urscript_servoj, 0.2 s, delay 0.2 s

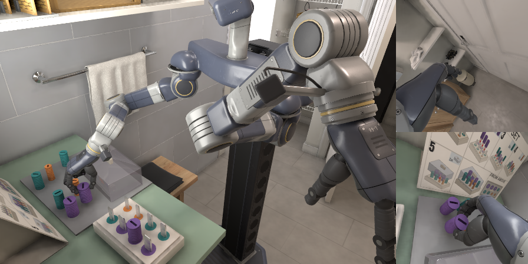R joints 40 67 -81 101 33 -92 72, 537 -175 80, 0 0 -100, 94 -34 0, 31, tips 15 24 124, 25 70 125, 6 70 125, -10 40 59, -21 40 54. L joints 9 113 46 61 -90 -101 -4, 420 546 455, -1 0 -100, -26 -97 0, 96, tips 15 12 123, 21 -106 124, 4 -106 125, -13 -107 122, -28 -104 102. Torso joints 576. Base. Camera 725 605 736, -57 -64 -51, -76 65 3
servoj([0.7067, 1.1680, -1.4116, 1.7658, 0.5682, -1.6068, 1.2516]) # right
rq_move(173) # right
set_thumb([0.015, 0.024, 0.124]) # right
set_index([0.025, 0.070, 0.125]) # right
set_middle([0.006, 0.070, 0.125]) # right
set_ring([-0.010, 0.040, 0.059]) # right
set_little([-0.021, 0.040, 0.054]) # right
servoj([0.1543, 1.9694, 0.8038, 1.0694, -1.5631, -1.7692, -0.0745]) # left
rq_move(0) # left
set_thumb([0.015, 0.012, 0.123]) # left
set_index([0.021, -0.106, 0.124]) # left
set_middle([0.004, -0.106, 0.125]) # left
set_ring([-0.013, -0.107, 0.122]) # left
set_little([-0.028, -0.104, 0.102]) # left
set_torso([0.576])
set_base([0.000, 0.000, 0.0000])

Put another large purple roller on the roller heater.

servoj([0.6474, 1.3370, -1.2267, 1.7864, 0.7729, -1.7180, 1.1335]) # right
rq_move(211) # right
set_thumb([0.016, 0.039, 0.121]) # right
set_index([0.023, 0.063, 0.124]) # right
set_middle([0.006, 0.063, 0.123]) # right
set_ring([-0.010, 0.041, 0.057]) # right
set_little([-0.021, 0.041, 0.051]) # right
servoj([0.1553, 1.9696, 0.8045, 1.0682, -1.5627, -1.7689, -0.0741]) # left
